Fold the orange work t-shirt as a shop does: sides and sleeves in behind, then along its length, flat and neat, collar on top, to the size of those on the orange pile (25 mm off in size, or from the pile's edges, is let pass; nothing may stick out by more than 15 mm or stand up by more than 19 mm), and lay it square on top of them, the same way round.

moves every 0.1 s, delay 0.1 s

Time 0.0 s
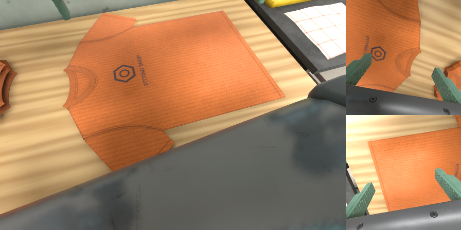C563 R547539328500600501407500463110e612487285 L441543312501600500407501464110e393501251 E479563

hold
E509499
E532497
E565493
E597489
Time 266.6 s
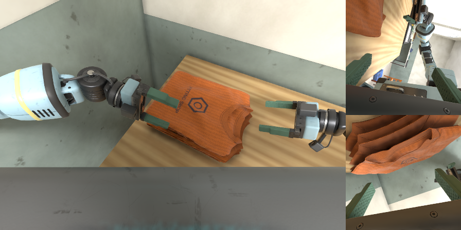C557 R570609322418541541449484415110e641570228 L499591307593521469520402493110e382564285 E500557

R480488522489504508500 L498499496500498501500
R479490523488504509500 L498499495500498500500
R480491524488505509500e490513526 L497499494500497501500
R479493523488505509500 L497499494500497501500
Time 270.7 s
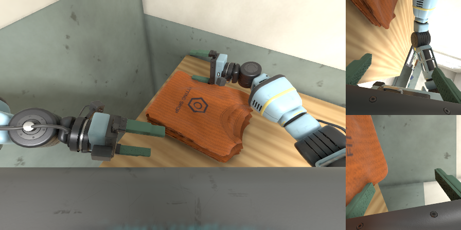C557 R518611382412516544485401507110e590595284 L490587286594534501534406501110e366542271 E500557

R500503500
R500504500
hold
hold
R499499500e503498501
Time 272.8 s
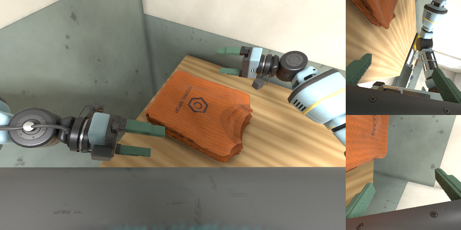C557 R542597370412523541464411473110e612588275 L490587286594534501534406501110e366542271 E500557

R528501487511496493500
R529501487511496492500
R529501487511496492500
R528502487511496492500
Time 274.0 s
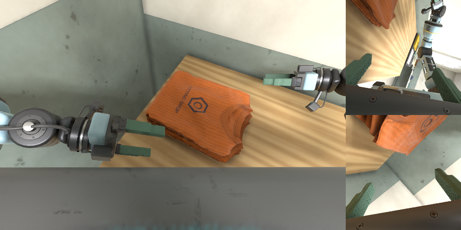C557 R581603353415535539448453429110e629582255 L490587286594534501534406501110e366542271 E500557

R529513487510496492500
R529514488510496492500
R528514488511496493500
R527515488510496493500e505497490
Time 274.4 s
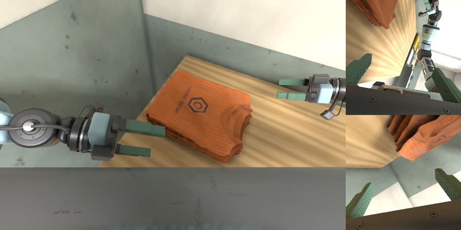C557 R594608347417539540448472419110e632581249 L490587286594534501534406501110e366542271 E500557

R526514489509496493500
R523513490509497494500
R520512491508497494500
R517510493506498495500
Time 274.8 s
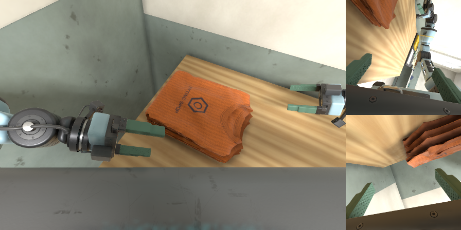C557 R605614342419541542450489414110e633581245 L490587286594534501534406501110e366542271 E500557

R514508494505498496500
R511508495504498497500
R509506497503499498500
R505503498502500499500
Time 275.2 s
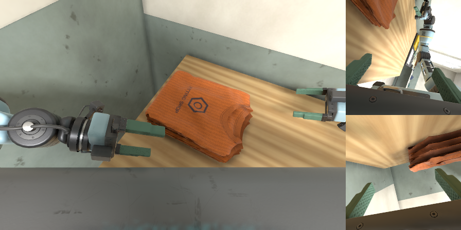C557 R611618340420542543453499412110e634581243 L490587286594534501534406501110e366542271 E500557

R501501499
hold
hold
hold
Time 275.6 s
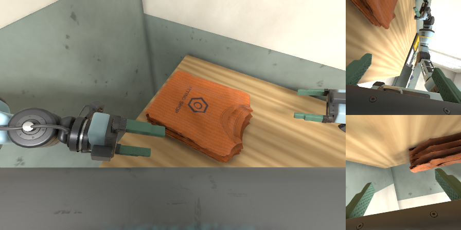C557 R612618340420542543452500412110e634582243 L490587286594534501534406501110e366542271 E500557

hold
hold
hold
hold
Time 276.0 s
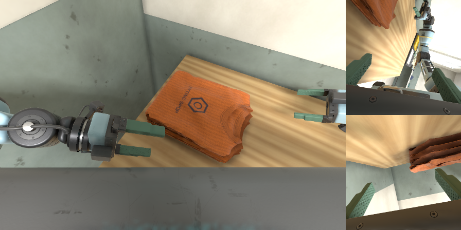C557 R612618340420542543452500412110e634582243 L490587286594534501534406501110e366542271 E500557

hold
hold
hold
hold
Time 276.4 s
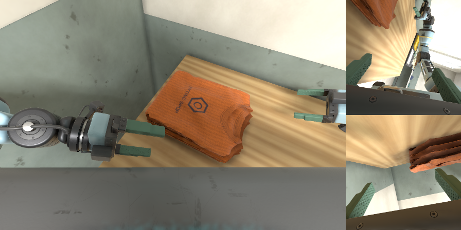C557 R612618340420542543452500412110e634582243 L490587286594534501534406501110e366542271 E500557

done
